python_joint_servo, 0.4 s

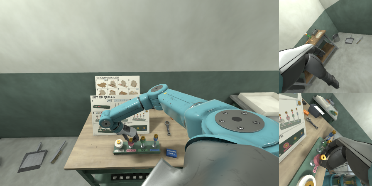R joints 67 34 -98 84 81 -102 -165, 364 -271 940, 0 0 -100, -77 -64 0, 19, tips 15 30 124, 24 64 125, 6 64 125. L joints 38 119 -38 135 71 -57 71, 330 461 1231, 1 0 -100, -87 -50 -1, 96, tips 15 12 123, 21 -106 124, 4 -106 125. Torso joints 469. Base. Head -46 36. Camera 87 -62 1542, 56 -58 -59, -72 -70 0
right.servo_j([1.173, 0.593, -1.719, 1.466, 1.407, -1.783, -2.878])
right.gripper.move(0.019)
right.move_thumb(0.015, 0.030, 0.124)
right.move_index(0.024, 0.064, 0.125)
right.move_middle(0.006, 0.064, 0.125)
left.servo_j([0.663, 2.082, -0.668, 2.364, 1.244, -0.989, 1.233])
left.gripper.move(0.096)
left.move_thumb(0.015, 0.012, 0.123)
left.move_index(0.021, -0.106, 0.124)
left.move_middle(0.004, -0.106, 0.125)
torso.move(0.469)
base.move(0.000, 0.000, 0.000)
head.move(-0.799, 0.635)

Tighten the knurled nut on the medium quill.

right.servo_j([1.155, 0.600, -1.677, 1.419, 1.462, -1.779, -2.800])
right.gripper.move(0.000)
right.move_thumb(0.017, 0.045, 0.120)
right.move_index(0.023, 0.056, 0.123)
right.move_middle(0.006, 0.057, 0.122)
head.move(-0.796, 0.635)
